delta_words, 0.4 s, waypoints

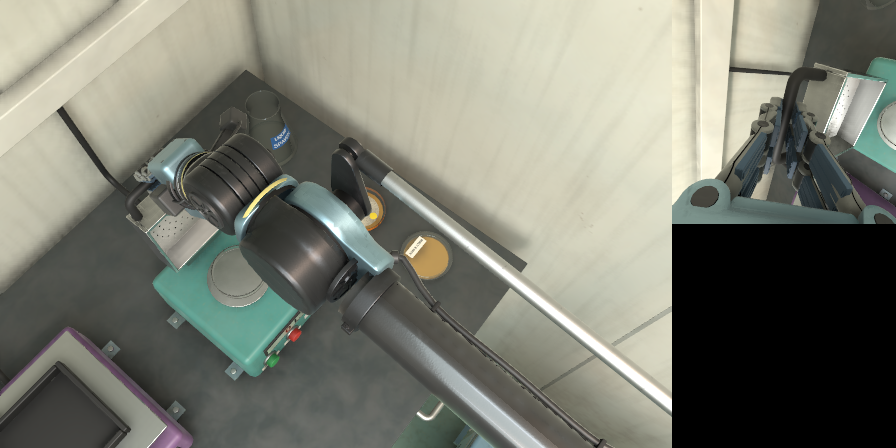R -244 725 409, -54 71 45, 54 71 -45, 12. Camera 1884, -1 91 42, 100 1 0

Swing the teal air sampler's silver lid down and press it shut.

R right 24 up 1 near 21 tipaway 1 close 5
